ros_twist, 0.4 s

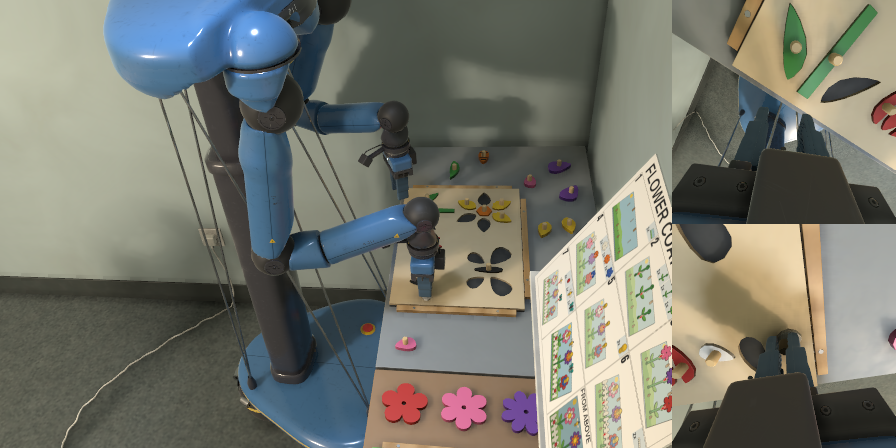R 322 -142 31, 0 0 -100, 4 -100 0, 10. L 221 160 73, 1 0 -100, 46 -89 0, 35. Base. Camera 496 -1203 1185, -24 72 -65, 97 21 -13

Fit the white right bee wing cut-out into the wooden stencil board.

right_twist: {linear: {x: 0.000, y: 0.000, z: 0.002}, angular: {x: 0.00, y: 0.00, z: -0.02}}
right_gripper: {position: 0.025}
left_twist: {linear: {x: 0.000, y: 0.000, z: 0.000}, angular: {x: 0.00, y: 0.00, z: 0.00}}
left_gripper: {position: 0.034}
cmd_vel: {linear: {x: 0.000, y: 0.000}, angular: {z: 0.000}}
